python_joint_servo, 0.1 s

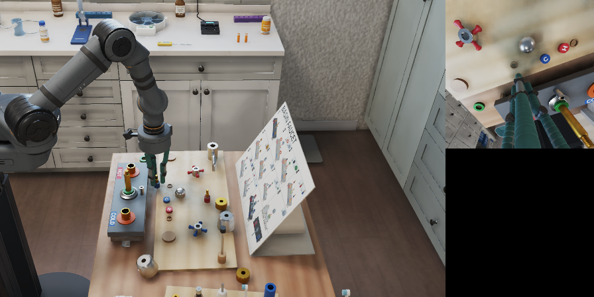R joints 50 -82 50 114 -5 19 4, 451 54 46, 0 0 -100, 38 -92 0, 22. Torso joints 869. Base. Camera 532 -1168 1093, 9 79 -60, 100 -8 4
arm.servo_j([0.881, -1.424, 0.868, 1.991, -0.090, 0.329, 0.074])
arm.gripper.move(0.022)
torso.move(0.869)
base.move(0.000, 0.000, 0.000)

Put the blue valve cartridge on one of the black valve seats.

arm.servo_j([0.882, -1.424, 0.868, 1.992, -0.090, 0.329, 0.090])
arm.gripper.move(0.007)
